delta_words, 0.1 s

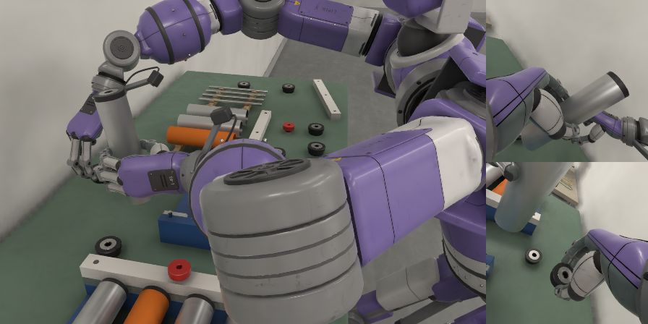R -268 410 671, -1 100 -1, -51 -1 -86, 40, tips 15 19 124, 24 74 125, 7 75 125, -10 42 56. L -185 323 577, -52 15 84, 84 -9 54, 42, tips 15 -18 124, 21 -74 125, 4 -74 126, -12 -75 121. Base. Camera 1345, 0 51 86, 100 -1 0

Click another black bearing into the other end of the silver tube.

R up 11 tipaway 0 close 14t501519496i499490498m500489497r500499500 L right 0 tipaway 0 close 15t502477495i500512497m500508498r500503499 B500500500
